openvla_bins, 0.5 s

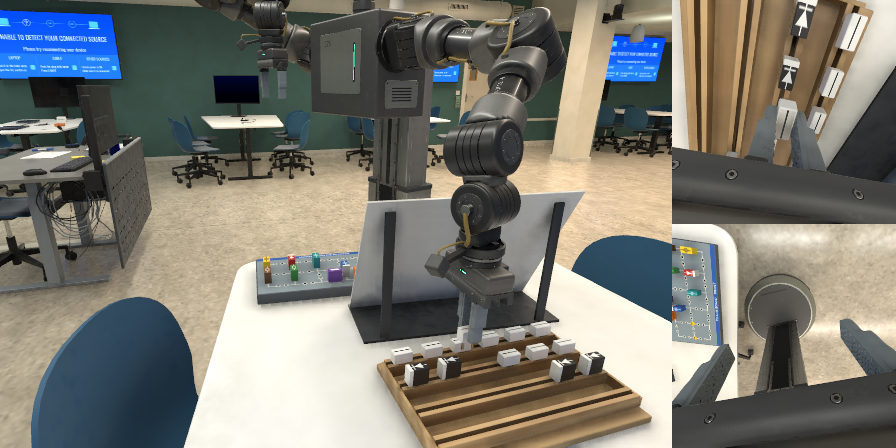R -185 -385 1208, 0 95 32, -53 -27 80, 110. L 213 169 648, 0 95 33, -29 -31 91, 16. Base. Camera 479, 0 -95 -32

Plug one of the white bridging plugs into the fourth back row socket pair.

128 128 128 128 128 128 255 36 123 124 130 121 123 1 128 128 128
